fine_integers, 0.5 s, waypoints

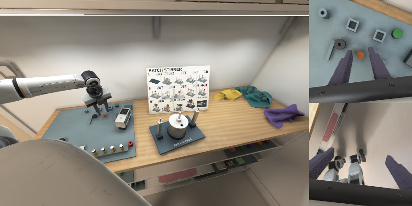R 360 -280 1129, 0 0 -100, -43 -90 0, 128. L 356 575 899, 7 25 -97, 96 -27 0, 40. Base. Head 33 40. Camera 141 46 1364, 64 42 -64, 54 -84 0
36036,-28029,112881,-30651,6877,-14,12800,35642,57534,89947,-23649,-17973,-3136,3992,0,0,0,5752,6982

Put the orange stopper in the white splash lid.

36038,-28030,112883,-30651,6876,-12,12800,35508,57508,88495,-23652,-17985,-3140,3392,1,-2,-4,5749,6982
